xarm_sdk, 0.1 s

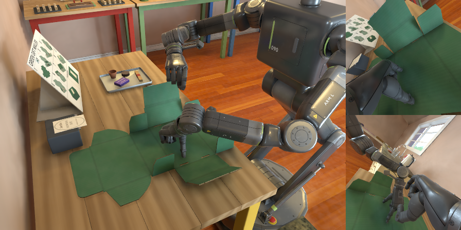R 471 -57 980, 17 44 -88, 30 83 48, 30, tips 16 16 107, 16 78 108, 6 44 75, -10 40 66, -21 39 60. L 533 13 795, 1 2 -100, -19 98 2, 58, tips 15 1 126, 14 -98 126, 6 -44 65, -10 -42 57, -22 -41 52. Base. Camera 855 657 1463, -35 -73 -59, -90 44 -1
right.set_servo_cartesian([471.2, -57.1, 980.0, 151.6, 0.5, 159.5])
right.set_gripper_position(268)
right.move_thumb(16.3, 15.6, 107.0)
right.move_index(15.9, 78.1, 107.8)
right.move_middle(6.0, 43.6, 74.6)
right.move_ring(-9.6, 40.3, 65.6)
right.move_little(-21.2, 39.3, 59.9)
left.set_servo_cartesian([533.3, 13.1, 795.1, 178.9, 0.5, -168.9])
left.set_gripper_position(511)
left.move_thumb(14.6, 1.4, 125.9)
left.move_index(14.1, -98.4, 125.7)
left.move_middle(6.2, -44.2, 64.7)
left.move_ring(-9.9, -42.5, 57.4)
left.move_little(-21.6, -41.4, 52.3)
base.move(0.0, 0.0, 0.0)

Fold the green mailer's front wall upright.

right.set_servo_cartesian([471.9, -57.9, 979.7, 151.8, 0.0, 159.6])
right.move_thumb(16.2, 16.0, 106.8)
right.move_index(15.9, 78.7, 108.4)
right.move_middle(6.0, 42.8, 74.1)
right.move_little(-20.9, 38.5, 59.5)
left.set_servo_cartesian([530.7, 16.9, 778.7, 175.8, 0.0, -168.7])
left.set_gripper_position(381)
left.move_thumb(14.7, -3.0, 127.0)
left.move_index(15.2, -90.4, 127.8)
left.move_middle(6.2, -44.0, 64.8)
left.move_ring(-9.9, -42.5, 57.0)
left.move_little(-21.4, -41.4, 51.7)
